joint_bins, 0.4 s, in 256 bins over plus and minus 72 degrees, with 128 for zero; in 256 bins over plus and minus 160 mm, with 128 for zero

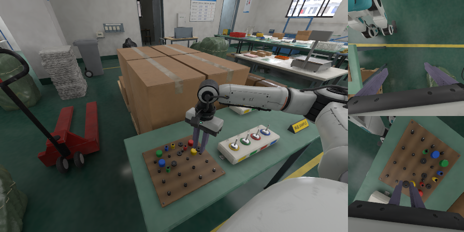R joints 75 74 -78 115 -95 89 -65, 394 -357 83, 0 0 -100, 97 25 0, 24. L joints 141 60 -124 101 -65 97 -144, 417 341 281, 0 0 -100, 0 100 0, 128. Torso joints 352. Base. Camera 142 -50 528, 66 -46 -59, -58 -82 0

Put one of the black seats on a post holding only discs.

128 151 133 126 135 129 103 36 128 128 128 128 128 128 128 255 128 128 128 128
